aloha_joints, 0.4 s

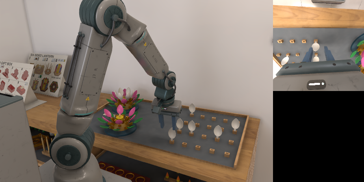R joints 58 14 39 129 -5 28 -24, 450 -134 97, 23 4 -97, -13 99 1, 39. Torso joints 462. Base. Camera -364 -496 568, 80 50 -33, 51 -86 -5
[1.008, 0.248, 0.678, 2.244, -0.079, 0.494, -0.421, 0.36, 0.462, 0.000, 0.000, 0.000]

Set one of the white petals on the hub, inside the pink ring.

[0.961, 0.276, 0.614, 2.252, -0.116, 0.422, -0.316, 0.36, 0.462, 0.000, 0.000, 0.000]
